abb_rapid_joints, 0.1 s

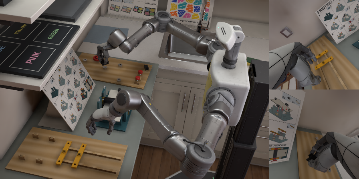R joints 88 51 -80 101 62 -95 107, 730 -197 157, 0 -1 -100, 77 -64 0, 16, tips 16 34 134, 25 67 135, 6 66 135, -11 64 131. L joints 36 94 -21 127 76 -72 50, 567 423 212, 0 0 -100, -100 -1 0, 47, tips 13 -19 134, 25 -82 135, 6 -83 135, -12 -83 131. Torso joints 728. Base. Camera 282 1447 1235, 12 -79 -60, -98 -19 6
T_ROB_R: MoveAbsJ [88.5,51.4,-79.9,101.5,61.6,-95.0,107.2], vmax, fine, tool0;
T_ROB_R: g_MoveTo 15.6;
T_ROB_R: Set_thumb [15.9,34.3,133.9];
T_ROB_R: Set_index [24.7,66.6,135.0];
T_ROB_R: Set_middle [6.2,65.5,135.3];
T_ROB_R: Set_ring [-11.5,64.4,131.4];
T_ROB_L: MoveAbsJ [36.5,93.7,-21.0,126.7,75.6,-71.7,49.5], vmax, fine, tool0;
T_ROB_L: g_MoveTo 46.6;
T_ROB_L: Set_thumb [13.5,-19.5,134.0];
T_ROB_L: Set_index [25.3,-82.0,135.3];
T_ROB_L: Set_middle [6.3,-82.7,135.2];
T_ROB_L: Set_ring [-11.6,-83.1,131.2];
Set_torso [727.8];
Set_base [0.0,0.0,0.0];

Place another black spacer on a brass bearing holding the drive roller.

T_ROB_R: MoveAbsJ [89.8,48.2,-78.9,104.0,61.2,-93.7,104.0], vmax, fine, tool0;
T_ROB_R: g_MoveTo 0.5;
T_ROB_R: Set_thumb [17.9,60.8,123.9];
T_ROB_R: Set_index [23.4,52.7,130.0];
T_ROB_R: Set_middle [5.7,57.1,132.3];
T_ROB_R: Set_ring [-11.4,59.5,129.6];
T_ROB_L: MoveAbsJ [36.4,93.8,-21.0,126.8,75.6,-71.6,49.6], vmax, fine, tool0;
T_ROB_L: g_MoveTo 46.5;
T_ROB_L: Set_thumb [13.3,-19.6,134.0];
T_ROB_L: Set_index [25.3,-81.8,135.3];
T_ROB_L: Set_middle [6.3,-83.2,135.2];
T_ROB_L: Set_ring [-11.6,-83.1,131.3];
Set_base [0.1,0.0,0.0];
